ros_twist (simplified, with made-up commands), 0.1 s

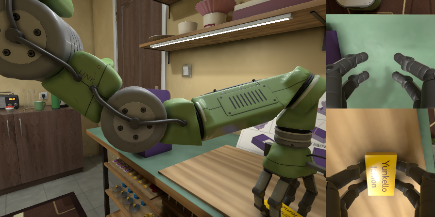R 462 -414 864, 0 0 -100, -95 32 0, 44, tips 19 -29 146, 18 31 146, -18 30 147, -18 -30 147. L 453 412 952, 0 -21 -98, 0 98 -21, 42, tips 19 29 146, 18 -29 146, -18 -28 146, -18 29 147. Base. Camera 46 -523 1136, 62 77 -16, 78 -63 1

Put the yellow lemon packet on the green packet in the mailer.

right_twist: {linear: {x: 0.004, y: 0.001, z: 0.064}, angular: {x: 0.00, y: 0.00, z: 0.00}}
right_gripper: {position: 0.028}
right_thumb: {thumb_x: 0.000, thumb_y: 0.011, thumb_z: -0.002}
right_index: {index_x: 0.000, index_y: -0.012, index_z: -0.006}
right_middle: {middle_x: 0.000, middle_y: -0.012, middle_z: -0.006}
right_ring: {ring_x: 0.000, ring_y: 0.017, ring_z: -0.006}
left_twist: {linear: {x: 0.000, y: 0.000, z: 0.000}, angular: {x: 0.00, y: 0.00, z: 0.00}}
left_gripper: {position: 0.041}
left_thumb: {thumb_x: 0.000, thumb_y: 0.000, thumb_z: 0.000}
left_index: {index_x: 0.000, index_y: 0.000, index_z: 0.000}
left_middle: {middle_x: 0.000, middle_y: 0.000, middle_z: 0.000}
left_ring: {ring_x: 0.000, ring_y: 0.000, ring_z: 0.000}
cmd_vel: {linear: {x: 0.000, y: 0.000}, angular: {z: 0.00}}
